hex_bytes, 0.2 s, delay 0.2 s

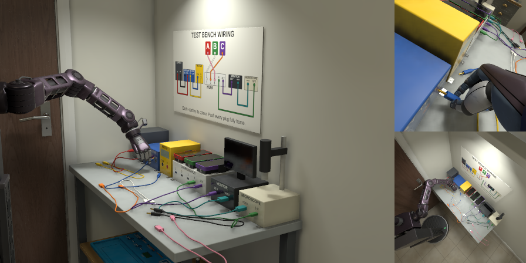R -204 479 1835, 19 94 27, 53 14 -84, 2, tips 12 28 105, 14 47 106, 5 38 53, -9 36 47, -18 35 43. Base. Camera 523, 0 19 98, 100 0 0

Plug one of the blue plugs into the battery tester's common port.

800800800800800800FEB7DE7D681780081B80F800800800800800800800800800800800800
